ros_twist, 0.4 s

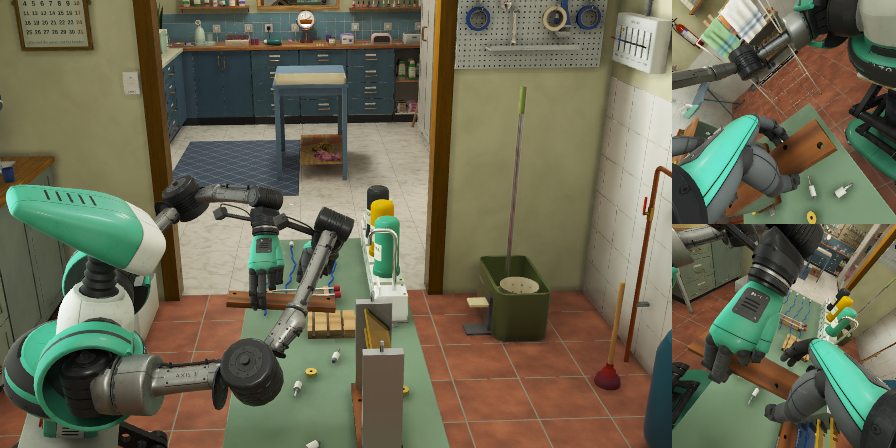R 491 1 293, -26 5 -97, 19 98 0, 70, tips 15 4 125, 24 89 125, 6 89 125, -10 40 66, -22 39 60. L 400 39 259, 0 1 -100, 19 98 1, 48, tips 15 -14 124, 24 -78 125, 6 -78 126, -11 -42 56, -22 -42 51. Base. Camera 252 -1363 984, 21 91 -37, 97 -23 -1

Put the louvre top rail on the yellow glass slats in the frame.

right_twist: {linear: {x: -0.013, y: 0.040, z: -0.088}, angular: {x: 0.01, y: 0.06, z: 0.00}}
right_gripper: {position: 0.070}
right_thumb: {thumb_x: 0.000, thumb_y: 0.000, thumb_z: 0.000}
right_index: {index_x: 0.000, index_y: 0.000, index_z: 0.000}
right_middle: {middle_x: 0.000, middle_y: 0.000, middle_z: 0.000}
right_ring: {ring_x: 0.000, ring_y: 0.000, ring_z: 0.000}
right_little: {little_x: 0.000, little_y: 0.000, little_z: 0.000}
left_twist: {linear: {x: 0.000, y: 0.000, z: 0.000}, angular: {x: 0.00, y: 0.00, z: 0.00}}
left_gripper: {position: 0.033}
left_thumb: {thumb_x: 0.000, thumb_y: 0.000, thumb_z: 0.000}
left_index: {index_x: 0.000, index_y: 0.000, index_z: 0.000}
left_middle: {middle_x: 0.000, middle_y: 0.000, middle_z: 0.000}
left_ring: {ring_x: 0.000, ring_y: 0.000, ring_z: 0.000}
left_little: {little_x: 0.000, little_y: 0.000, little_z: 0.000}
cmd_vel: {linear: {x: 0.000, y: 0.000}, angular: {z: 0.000}}
